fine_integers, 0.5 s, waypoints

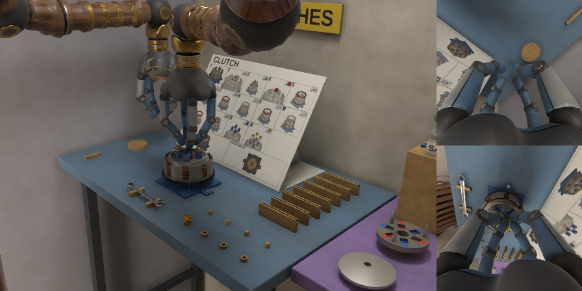R 536 403 932, 0 0 -100, 88 -48 0, 12, tips 0 -16 179, 15 0 178, 0 16 179, -16 0 179. L 614 642 933, 0 0 -100, -100 6 0, 26, tips 0 23 179, 23 0 179, 0 -23 179, -23 0 179. Base. Camera -71 -396 1307, 62 70 -36, 75 -66 1
53642,40292,93230,-27027,-15982,16,1247,0,-1614,17879,1450,25,17798,1,1594,17866,-1597,-42,17864,61389,64246,93321,-21574,22803,46,2612,0,2277,17909,2342,19,17883,1,-2294,17877,-2320,34,17869,0,0,0

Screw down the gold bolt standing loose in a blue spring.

53645,40354,93260,-16280,-26827,49,1278,0,-1561,17891,1534,-3,17884,14,1586,17892,-1531,-33,17871,61383,64235,93336,-21576,22806,43,2657,0,2245,17868,2346,16,17864,1,-2327,17891,-2285,34,17875,2,-1,-6
